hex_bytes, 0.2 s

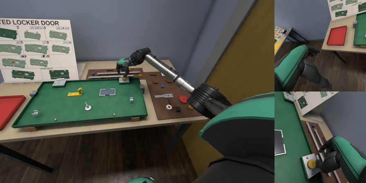R -73 425 574, -11 99 9, -79 -14 60, 11, tips 13 32 122, 15 72 126, 7 44 74, -10 40 66, -22 40 59. L -522 238 26, 0 100 1, 76 0 -65, 96, tips 15 12 123, 21 -106 124, 4 -106 125, -13 -107 122, -28 -104 102. Base. Head -30 40. Camera 497, 4 70 71, 100 -5 0

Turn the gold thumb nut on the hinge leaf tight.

83C7967F3800800800BBF8047BC80C800800800800800800800800800800800800800800800800800800000800800800800800800800800800800800800800800800800800800800800
